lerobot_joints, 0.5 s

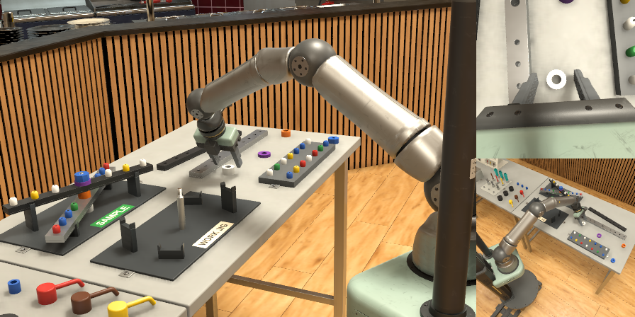R joints -13 52 0 65 -37 59 -87, 739 41 837, 25 -47 -85, -88 -47 0, 58. Torso joints 409. Base. Camera -646 965 1422, 78 -54 -33, -58 -81 -4
{"j1.pos": -12.5, "j2.pos": 52.4, "j3.pos": 0.2, "j4.pos": 65.4, "j5.pos": -36.7, "j6.pos": 58.8, "j7.pos": -86.6, "grip.pos": 53, "t1.pos": 408.6, "forward.pos": 0.0, "left.pos": 0.0, "turn_left.pos": 0.0}

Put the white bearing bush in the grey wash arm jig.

{"j1.pos": -12.7, "j2.pos": 53.6, "j3.pos": -0.2, "j4.pos": 66.3, "j5.pos": -37.2, "j6.pos": 56.9, "j7.pos": -85.3, "grip.pos": 53, "t1.pos": 408.7, "forward.pos": -0.2, "left.pos": -0.1, "turn_left.pos": 0.0}
